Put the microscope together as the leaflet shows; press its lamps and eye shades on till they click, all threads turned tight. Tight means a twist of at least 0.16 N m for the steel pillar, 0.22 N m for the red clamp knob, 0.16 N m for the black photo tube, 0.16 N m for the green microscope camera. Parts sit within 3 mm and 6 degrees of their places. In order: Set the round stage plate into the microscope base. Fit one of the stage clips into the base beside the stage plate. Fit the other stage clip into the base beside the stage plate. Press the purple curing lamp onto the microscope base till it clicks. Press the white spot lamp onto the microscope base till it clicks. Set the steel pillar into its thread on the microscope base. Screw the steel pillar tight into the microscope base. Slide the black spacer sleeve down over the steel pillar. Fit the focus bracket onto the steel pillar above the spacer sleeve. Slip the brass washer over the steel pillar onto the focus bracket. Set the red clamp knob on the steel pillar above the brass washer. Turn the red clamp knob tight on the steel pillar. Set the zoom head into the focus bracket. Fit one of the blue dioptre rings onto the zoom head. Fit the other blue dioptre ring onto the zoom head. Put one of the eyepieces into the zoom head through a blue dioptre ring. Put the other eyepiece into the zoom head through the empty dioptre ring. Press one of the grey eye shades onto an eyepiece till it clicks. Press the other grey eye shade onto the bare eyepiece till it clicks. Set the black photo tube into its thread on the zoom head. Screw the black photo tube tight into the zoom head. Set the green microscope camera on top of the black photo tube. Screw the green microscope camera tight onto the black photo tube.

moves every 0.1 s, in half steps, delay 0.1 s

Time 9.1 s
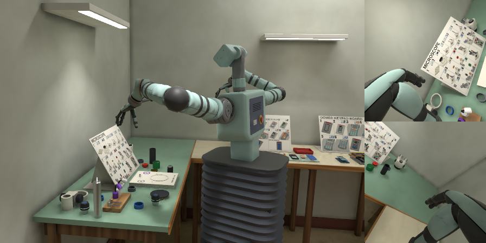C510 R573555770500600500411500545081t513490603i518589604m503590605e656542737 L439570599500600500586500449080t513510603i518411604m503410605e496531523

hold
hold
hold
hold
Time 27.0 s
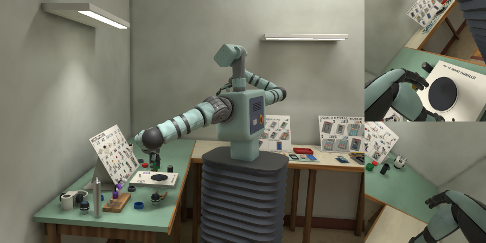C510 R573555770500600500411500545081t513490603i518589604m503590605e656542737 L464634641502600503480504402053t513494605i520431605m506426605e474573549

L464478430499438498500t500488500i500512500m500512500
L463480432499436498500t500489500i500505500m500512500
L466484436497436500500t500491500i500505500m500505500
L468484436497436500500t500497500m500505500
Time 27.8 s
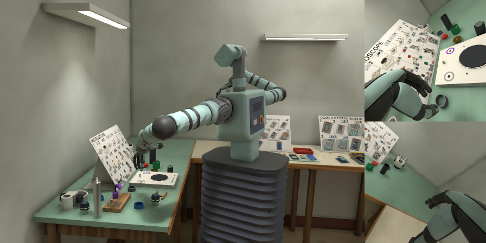C510 R573555770500600500411500545081t513490603i518589604m503590605e656542737 L448627610501600502574500433022t513478604i520444605m506443605e487558528

L467490437497436500500i500499500
L466490436497436500500
L467492437497436500500
L466494436497434500500
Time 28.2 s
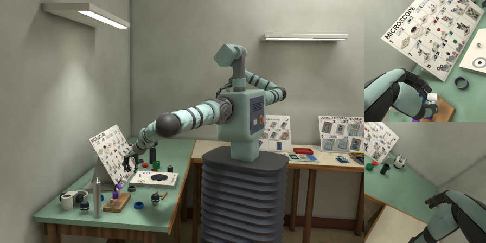C510 R573555770500600500411500545081t513490603i518589604m503590605e656542737 L441626598501600502595499470022t512478605i520443605m506444605e490556525

L463494432497434500500
L464494430497436500500
L462498428497436500500
L460502425497436500500
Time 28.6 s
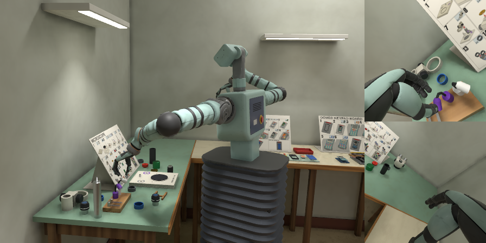C510 R573555770500600500411500545081t513490603i518589604m503590605e656542737 L433625583501600502598499519022t512478605i520443605m506444605e490555525

L459510420497438500500
L460520422497442500500
L472538444497456500500
L486552468498470501500
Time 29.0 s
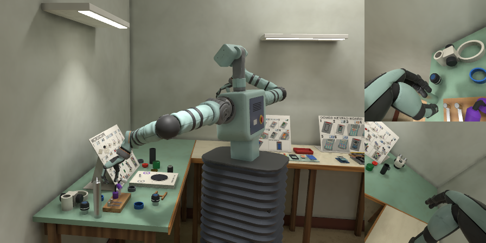C510 R573555770500600500411500545081t513490603i518589604m503590605e656542737 L424630568500600501582499557022t512478605i520443605m506444605e489560527

L495552486
L500540497499496498500
L503522500
hold
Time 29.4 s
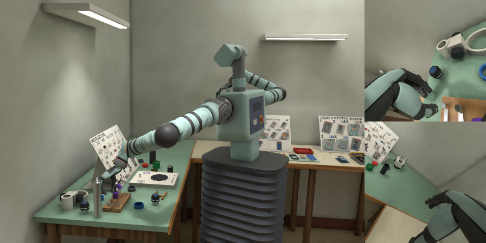C510 R573555770500600500411500545081t513490603i518589604m503590605e656542737 L423639566500600500578500562022t512478605i520443605m506444605e488567529

hold
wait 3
L504498499
hold
L502496499
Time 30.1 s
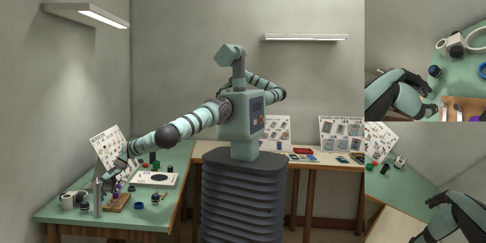C510 R573555770500600500411500545081t513490603i518589604m503590605e656542737 L424639566500600500578500562022t512478605i520443605m506444605e489567529

hold
hold
L503514500
L504532502
L503538500
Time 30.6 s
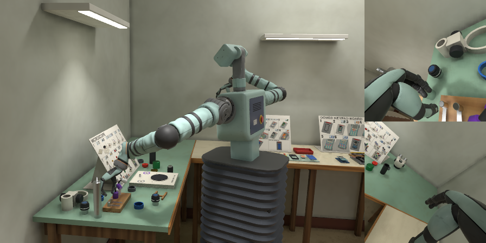C510 R573555770500600500411500545081t513490603i518589604m503590605e656542737 L424642566501600500578500562022t512478605i520443605m506444605e489570530

L502536499501500502500
L502532499
L503526500
L502512499
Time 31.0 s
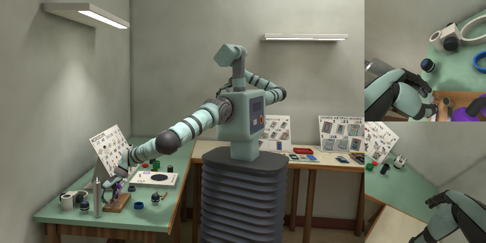C510 R573555770500600500411500545081t513490603i518589604m503590605e656542737 L424650566500600501578499562022t512478605i520443605m506444605e489575532

hold
L502498499
Lt500497500i500501501m500503500
Lt500494500i500503501m500505500
Li500504500m500505500
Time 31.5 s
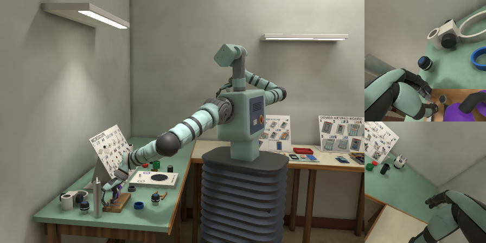C510 R573555770500600500411500545081t513490603i518589604m503590605e656542737 L424651566500600500578500562016t513475605i520445606m506447605e489575532

Lt500495500i500506500m500505500
Lt500495500i500506500m500505500
Lt500495500i500506500m500505500
Li500507500m500506500
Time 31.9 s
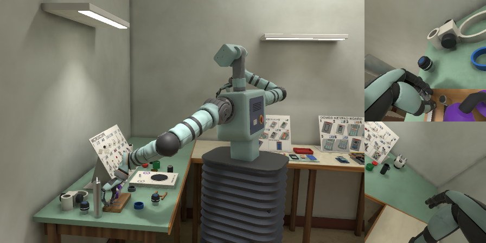C510 R573555770500600500411500545081t513490603i518589604m503590605e656542737 L424651566500600500578500562008t513471605i520450606m506451606e489575532

Lt500497499i500502499m500502499
Lt501492497i499503498m499503498
Lt501490497i499503498
Lt501490497i499505498m499505498
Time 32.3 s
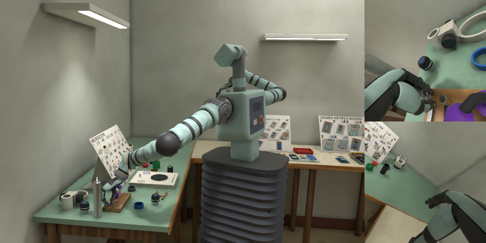C510 R573555770500600500411500545081t513490603i518589604m503590605e656542737 L424651566500600501578500562005t513470605i521451606m505452605e489575532

hold
L502494499i498507498
L502484499e494486499
L502474499
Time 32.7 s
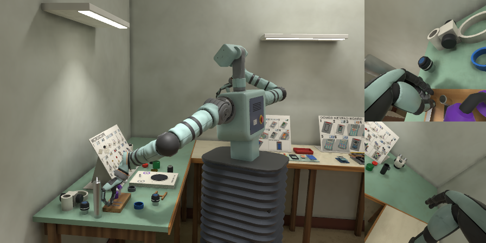C510 R573555770500600500411500545081t513490603i518589604m503590605e656542737 L424650566500600500578500562004t513469605i520451606m505454605e489574531

L500460500
L502452499
L502458499
L502468499
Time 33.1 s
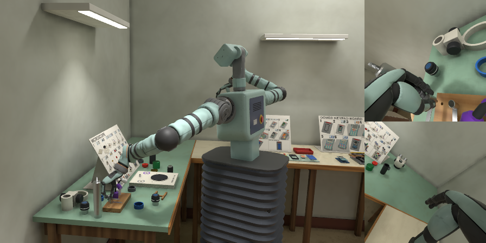C510 R573555770500600500411500545081t513490603i518589604m503590605e656542737 L424642566500600500578500562004t513469605i520451606m505454605e489568529

L502480499
hold
hold
hold
L499474508500502500500
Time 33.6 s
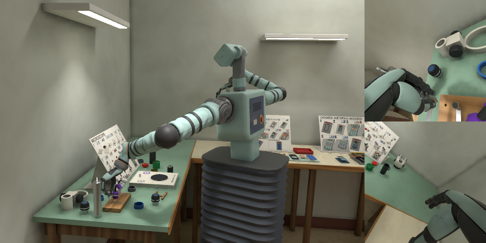C510 R573555770500600500411500545081t513490603i518589604m503590605e656542737 L424640566500600500578500562004t513469605i520451606m505454605e488567529

L500448523500504500500m501502499
L502438552500508500500
L503438583500512500500
L506450604500514500500
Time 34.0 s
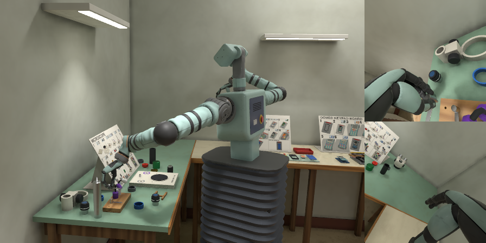C510 R573555770500600500411500545081t513490603i518589604m503590605e656542737 L424629575500600500581500559004t513469605i520451606m506453605e485565532

L511462613500516500500
L519472617500518500500
L526480616502518499500
L532486614502520499500
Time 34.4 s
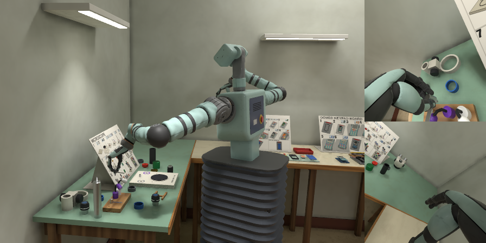C510 R573555770500600500411500545081t513490603i518589604m503590605e656542737 L427622603500600500589500547005t513469605i520451606m506453605e477572545

L538490615501520502500
L544494613501520502500
L547498610503520500500
L552502607502520499500
